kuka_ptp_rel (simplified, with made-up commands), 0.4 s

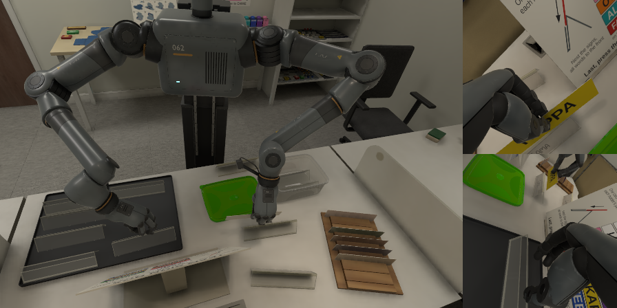R joints 30 63 -53 107 90 -50 -49, 479 -176 94, -1 0 -100, 13 99 0, 43, tips 17 17 124, 26 76 125, 6 76 124, -13 40 67. L joints 71 76 -113 128 29 -47 101, 448 190 123, -23 -6 -97, -97 -4 24, 0, tips 17 -38 124, 24 -51 125, 6 -51 124, -13 -49 121. Torso joints 730. Base. Camera 905 51 814, -73 7 -68, 3 100 7

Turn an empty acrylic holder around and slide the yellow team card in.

R: PTP_REL {A1 -17.72, A2 -1.97, A3 8.19, A4 9.31, A5 -42.41, A6 6.84, A7 52.79}
R: GRIP(43.0)
L: PTP_REL {A1 2.59, A2 -14.81, A3 3.50, A4 -2.99, A5 8.13, A6 -8.61, A7 6.63}
L: GRIP(0.3)
